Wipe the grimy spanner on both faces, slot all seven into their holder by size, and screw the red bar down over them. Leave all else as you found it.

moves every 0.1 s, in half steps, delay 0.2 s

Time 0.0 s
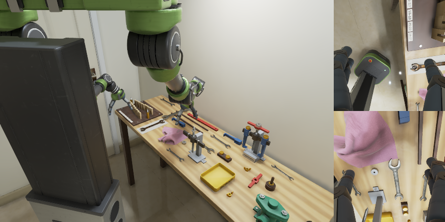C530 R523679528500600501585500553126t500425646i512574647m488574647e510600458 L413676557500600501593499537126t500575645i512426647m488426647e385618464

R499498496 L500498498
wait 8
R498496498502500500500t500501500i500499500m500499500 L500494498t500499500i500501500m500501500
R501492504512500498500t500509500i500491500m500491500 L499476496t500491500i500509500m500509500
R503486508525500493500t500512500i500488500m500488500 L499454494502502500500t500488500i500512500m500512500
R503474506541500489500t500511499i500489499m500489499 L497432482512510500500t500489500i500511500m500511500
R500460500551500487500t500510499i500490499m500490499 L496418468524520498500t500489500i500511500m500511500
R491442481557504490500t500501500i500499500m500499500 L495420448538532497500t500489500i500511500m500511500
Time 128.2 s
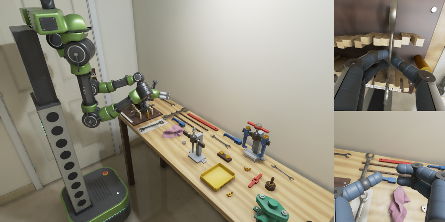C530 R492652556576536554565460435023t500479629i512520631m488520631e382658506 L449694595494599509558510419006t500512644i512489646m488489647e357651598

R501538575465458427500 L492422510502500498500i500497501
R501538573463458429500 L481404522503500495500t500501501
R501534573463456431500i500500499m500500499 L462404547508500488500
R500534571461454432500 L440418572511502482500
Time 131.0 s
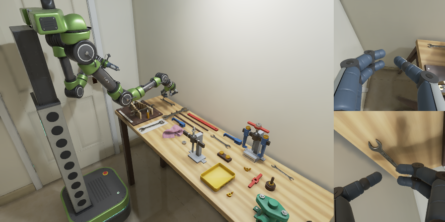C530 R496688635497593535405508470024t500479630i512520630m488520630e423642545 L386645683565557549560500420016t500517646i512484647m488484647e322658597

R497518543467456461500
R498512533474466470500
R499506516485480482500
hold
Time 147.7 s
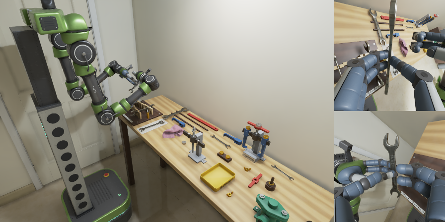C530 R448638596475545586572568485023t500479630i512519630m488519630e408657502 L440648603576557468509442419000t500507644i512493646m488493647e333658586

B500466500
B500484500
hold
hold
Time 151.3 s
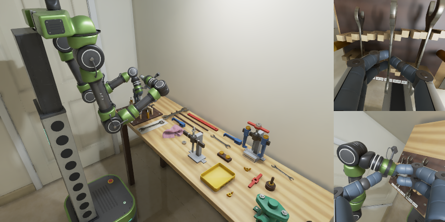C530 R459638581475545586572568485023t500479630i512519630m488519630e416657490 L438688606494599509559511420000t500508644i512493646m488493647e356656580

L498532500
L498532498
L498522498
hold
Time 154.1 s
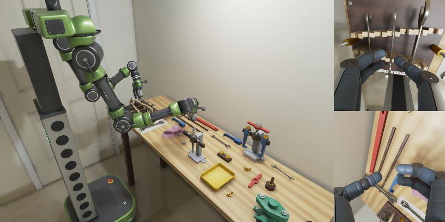C530 R543678533525588541457548424023t500479630i512519630m488519630e438652487 L438677606494599509558511419016t500517645i512484646m488484647e360655582

R608548444477548520500
R600542448479546520500
R584534457480538516500
R565526466486530513500
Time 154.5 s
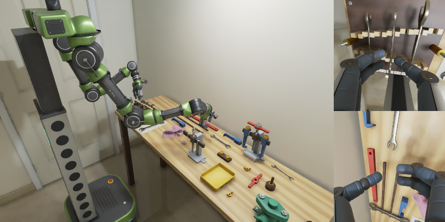C530 R564688521521596521428529437023t500479630i512519630m488519630e453645489 L438677606494599509558511419016t500517645i512484646m488484647e360655582

R537514481
R517506491494508503500
hold
hold
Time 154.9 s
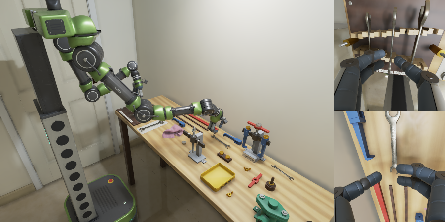C530 R573692516517598512419521446023t500479630i512519630m488519630e462639490 L438677606494599509558511419016t500517645i512484646m488484647e360655582

hold
hold
hold
R496496503
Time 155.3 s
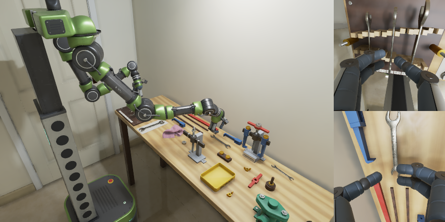C530 R573692516517598511419521446023t500479630i512519630m488519630e463638490 L438677606494599509558511419016t500517645i512484646m488484647e360655582

hold
hold
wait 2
R496514501
R496530501
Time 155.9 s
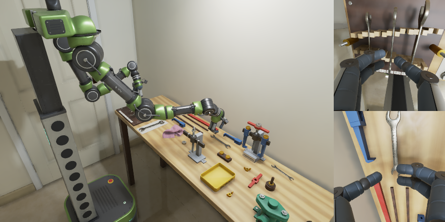C530 R573692516517598511419521446023t500479630i512519630m488519630e463638490 L438677606494599509558511419016t500517645i512484646m488484647e360655582

R494552503
R494562503
R494564503
R494556501
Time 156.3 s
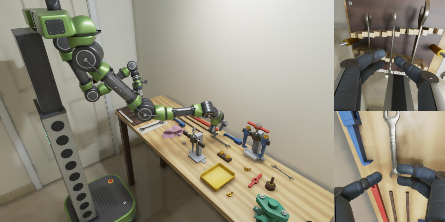C530 R572700517517598511419520445023t500479630i512519630m488519630e463638490 L438677606494599509558511419016t500517645i512484646m488484647e360655582

R496546501
R496538501
hold
R496510501
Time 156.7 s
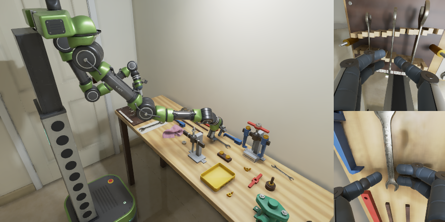C530 R572709517517598511419520445023t500479630i512519630m488519630e465637491 L438677606494599509558511419016t500517645i512484646m488484647e360655582

hold
Ri500501501m500501501
hold
hold
R496500501t500505500i500496501m500496501 Lt500503500i500497500m500497500
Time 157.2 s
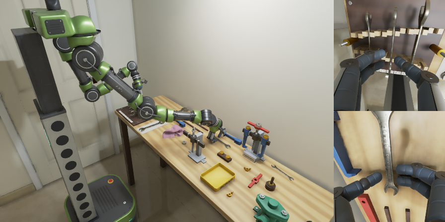C530 R572710517517598511419521446022t500479630i512519630m488519630e465636491 L438677606494599509558511419016t500517645i512484646m488484647e360655582

R496498499
Rt500505500i500496501m500496501 Li500497500
Rt500505500i500496501m500496501
R498498500t500505500i500495500m500495500
Rt500505500i500495500m500495500
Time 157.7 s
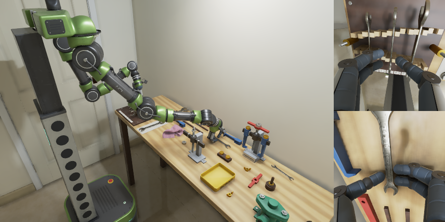C530 R572710517517598511419521446012t500485630i512514630m488514630e465637491 L438677606494599509558511419022t500520645i512481646m488481647e360655582

Rt500505500i500495500m500495500
Rt500505500i500495500m500495500
Rt500501500i500499500m500499500
Rt500504497i500497498m500497498
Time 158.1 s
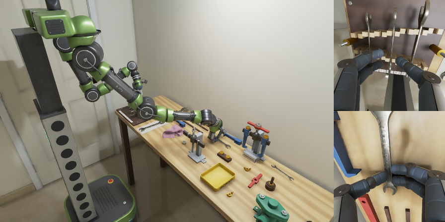C530 R572709517517598511419521446003t500490631i512510632m488510632e465636491 L438677606494599509558511419022t500520645i512481646m488481647e360655582

Rt500507494i500495496m500495496
R496498501t500509493i500493495m500493495
R496494501i500493496m500493496
R496492501t500510494
R498486500
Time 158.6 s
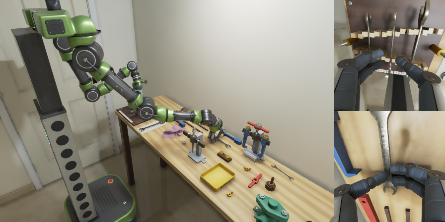C530 R572710517517598511419521446003t500489630i512510631m488510631e465637491 L438677606494599509558511419022t500520645i512481646m488481647e360655582

R498478500
R498460498
R496444501
R492416501502498498500
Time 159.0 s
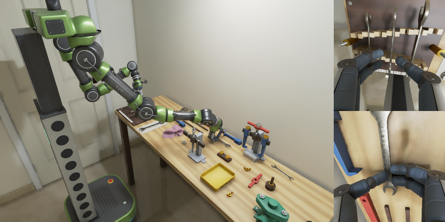C530 R572707517517598511419521445003t500490630i512510631m488510631e464637491 L438677606494599509558511419022t500520645i512481646m488481647e360655582

R483398509504494497500
R459394521507484493500
R434404538512474488500
R408424553517464483500
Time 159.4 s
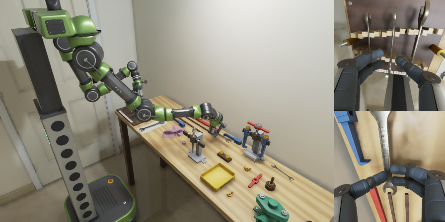C530 R570692518519597514421523443003t500490630i512510631m488510631e459641490 L438677606494599509558511419022t500520645i512481646m488481647e360655582

R395440563519456480500
R388452567520452478500
R386456569520452478500
R386458569522452478500
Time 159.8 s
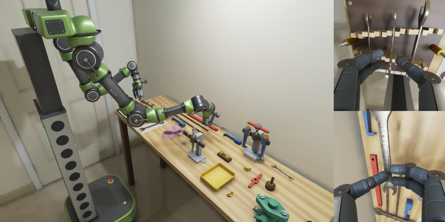C530 R557681527524594526436535432003t500490630i512510631m488510631e445649489 L438677606494599509558511419022t500520645i512481646m488481647e360655582

R387460571522450478500
R386460569522450478500
R388460569522450478500
R388460569522452478500
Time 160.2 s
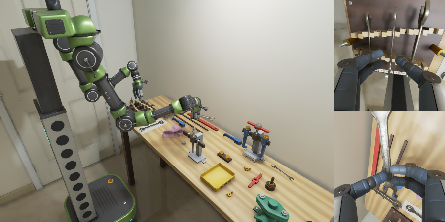C530 R538674539526586544462551422003t500490630i512510631m488510631e432654488 L438677606494599509558511419022t500520645i512481646m488481647e360655582

R389460571522452478500
R389460571522452478500
R390460568523450480500 L498496500500500498500
R390460568523450480500 L500480498496504489500
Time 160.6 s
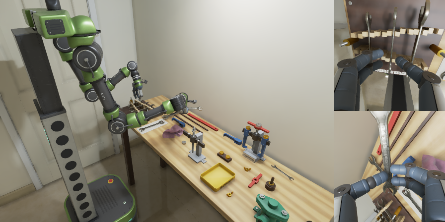C530 R519668551522577560492563423003t500490630i512510631m488510631e422656487 L438677606494599509558511419022t500520645i512481646m488481647e360655582

R390460568522450478500 L503458495492506475500
R391460570522452478500 L507430495485510460500
R389458571522452478500 L509408492481514449500
R391460570521452480500 L509392492477516439500
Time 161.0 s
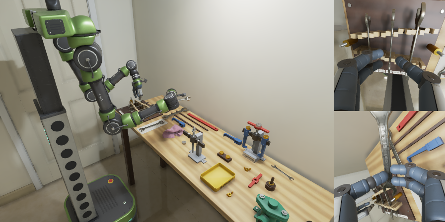C530 R501661563512566574522571433003t500490630i512510631m488510631e416657487 L439673606502600506557504418022t500520645i512481646m488481647e358656582

R390460568520452478500 L513382492476518433500
R392460568520450478500 L515378491475518429500
R392460568520452478500 L514378489475520429500
R398460567521454480500 L514384489476518431500
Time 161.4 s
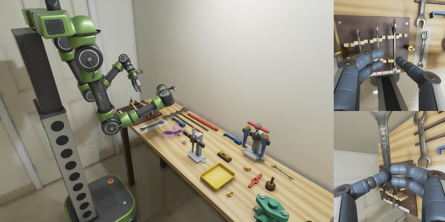C530 R482654575498556583547573451003t500490630i512510631m488510631e415657488 L442655604536593491545474414022t500520645i512481646m488481647e355656583

R403464562519456482500 L515392491476518435500
R420470551518464485500 L511412492480514447500
R438476537512472488500 L509432494485510460500
R461484521509482492500 L505460495490506475500
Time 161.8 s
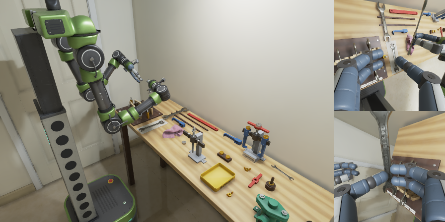C530 R463647588480547586568570477003t500490630i512510631m488510631e417657491 L446633602569567472518447417022t500520645i512481646m488481647e353656585

hold
R494496501
hold
hold
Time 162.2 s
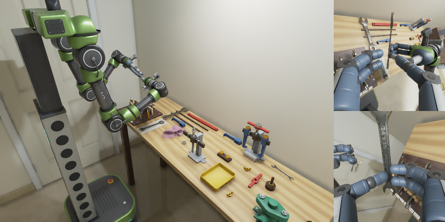C530 R458645591475545586571569485003t500490630i512510631m488510631e418657492 L447628601575558468510442419022t500520645i512481646m488481647e353656585

L498498498
hold
hold
R499500496
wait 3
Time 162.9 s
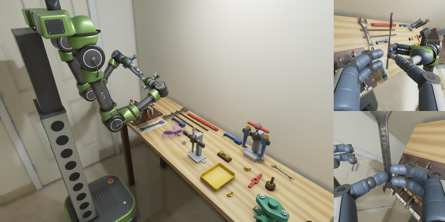C530 R459645591475544586571569485003t500490630i512510631m488510631e418657492 L447628601575558467510442419022t500520645i512481646m488481647e353656585

L511508492
L524518488
L541532480
L551540479
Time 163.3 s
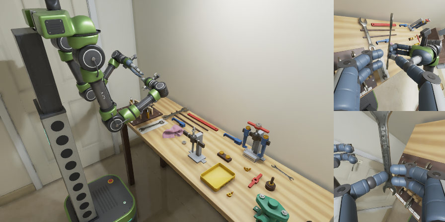C530 R459645591475544586571569485003t500490630i512510631m488510631e418657492 L448629601575558467509442419022t500520645i512481646m488481647e353656585

L553542476
L547538477502500500500
L539530481
L532526484
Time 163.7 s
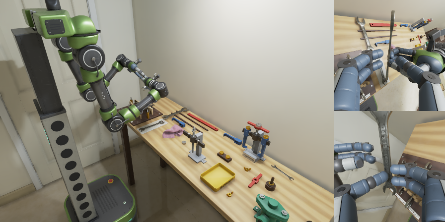C530 R459645591475544586571569485003t500490630i512510631m488510631e418657492 L458636597575558467509442419022t500520645i512481646m488481647e354656583

L520516488
hold
hold
hold
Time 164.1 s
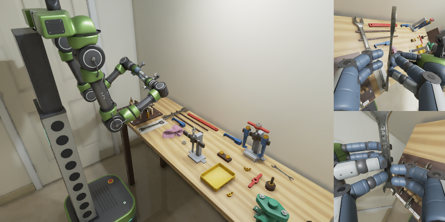C530 R459645591475544586571569485003t500490630i512510631m488510631e418657492 L462639595575558468509443419022t500520645i512481646m488481647e355656583

hold
Lt500495500i500505500m500505500
L500500498
Lt500495500m500505500
Lt500495500i500505500m500505500
Lt500495500i500505500m500505500
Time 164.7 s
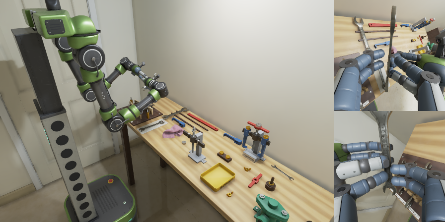C530 R459645591475544586571569485003t500490630i512510631m488510631e418657492 L462639595575558468509443419013t500515645i512485646m488485647e355656583

Lt500495500i500505500m500506500
Lt500495500i500505500m500506500
Lt500495500i500505500m500506500
Lt500500499i500502500m500501500
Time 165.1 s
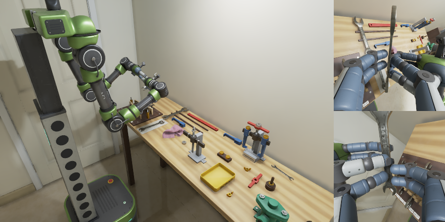C530 R459645591475544586571569485003t500490630i512510631m488510631e418657492 L462640595575558468509443419002t500509646i512491647m488491647e355656583

Lt500488494i500509496m500510495
Lt500476486i500518491m500519490
Lt500469479i500524486m500526485
hold
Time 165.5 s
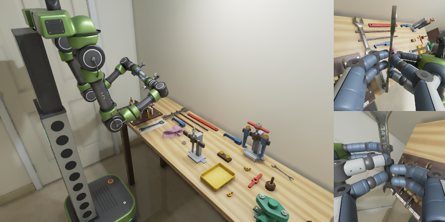C530 R459645591475544586571569485003t500489630i512510631m488510630e418657492 L462640595575558468509443419000t500507645i512492646m488493647e355656583

Lt500471481i500524486
hold
Lt500472482m500526485
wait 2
Rt500506497i500497499m500497499
Rt500500499i500499500m500499500 L498496498
R499498496t500498500i500502500m500502500
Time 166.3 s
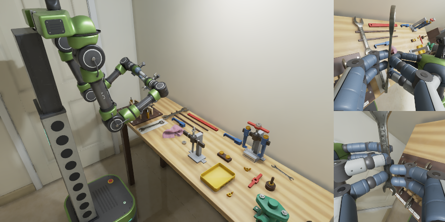C530 R459645591475544586571569485003t500489630i512509630m488509630e418657492 L462640595575558468509443419000t500507644i512492646m488493647e355656583

Rt500497500i500503500m500503500
Rt500496500i500505500m500505500 L498498498
R497496496t500492500i500508500m500508500
R498490488i500507500m500507500
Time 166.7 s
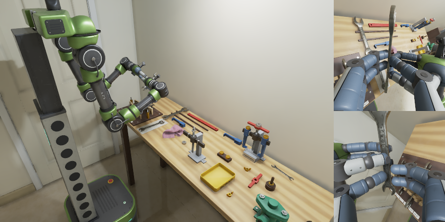C530 R459645590475544586571569485009t500486630i512512630m488512630e418657492 L462639595575558468509443419000t500507644i512492646m488493647e355656583

R500482476t500495499
R502474463
R504468455 L496500499500500502500
R504468457 L489512504504496509500
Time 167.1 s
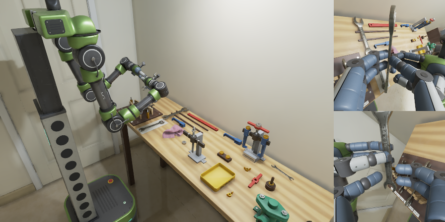C530 R459643587475544586571569485022t500479629i512519631m488519630e417657491 L462639595575558468509443419000t500507644i512492646m488493647e355656583

R504472463 L476526512508494521500
R500482478 L461546521515488536500
R498490488 L448562529519486547500
L441574533522482557500
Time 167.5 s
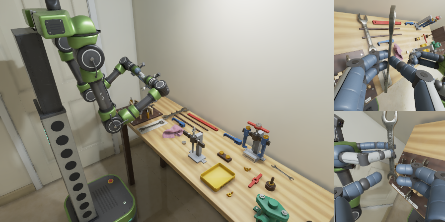C530 R460638581475544586571569485023t500479629i512519631m488519630e417657490 L459643597569567472518447417000t500507644i512492646m488493647e354656583

L437580536523480561500
L435584536523480563500
L436584538523480563500
L436588538526480565500t500473483i500525485
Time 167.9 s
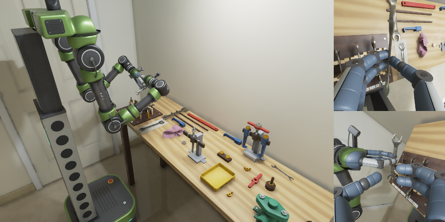C530 R460638581475544586571569485023t500479629i512519631m488519630e417657490 L448658603545589489541469415000t500507644i512492646m488493647e354656582

L438592537523482563500
L445598532520484557500
L456600526515486548500
L472590515508492535500
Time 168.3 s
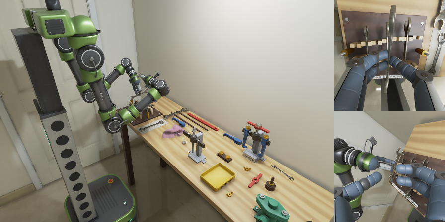C530 R460638581475544586571569485023t500479629i512519631m488519630e417657490 L436676611507600506558501418000t500507644i512492646m488493647e355656581

L485572507503496520500
L494544501
L498520498500500502500
hold
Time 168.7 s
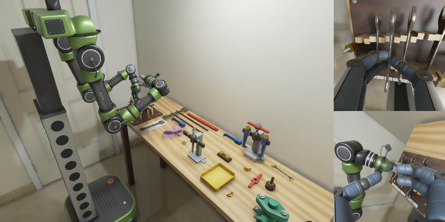C530 R460638581475544586571569485023t500479629i512519631m488519630e417657490 L433688612494599509559511420000t500507644i512492646m488493647e355656581

hold
L500498498500500500500m500527484
hold
L498506498
L498518498
L498528498498502500500
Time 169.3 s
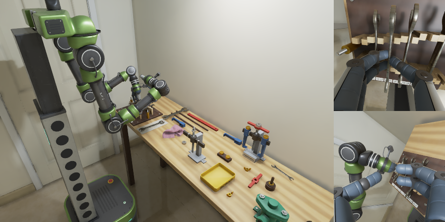C530 R460638581475544586571569485023t500479629i512519631m488519630e417657490 L433688612494599509559511420000t500507644i512492646m488493647e355656581

L498532498
L498526498
hold
hold
